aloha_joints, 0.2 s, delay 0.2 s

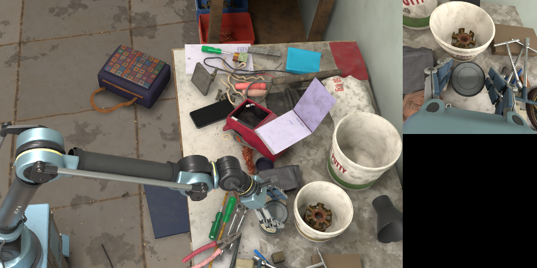R joints -3 24 118 -16 50 -155, 1119 -12 109, 64 -18 -74, -27 -96 0, 87. Camera 736 -713 1748, 9 52 -85, 99 -10 4
[-0.049, 0.427, 2.053, -0.286, 0.872, -2.712, 0.72]

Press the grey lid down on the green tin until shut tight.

[-0.051, 0.421, 2.040, -0.288, 0.872, -2.711, 0.50]
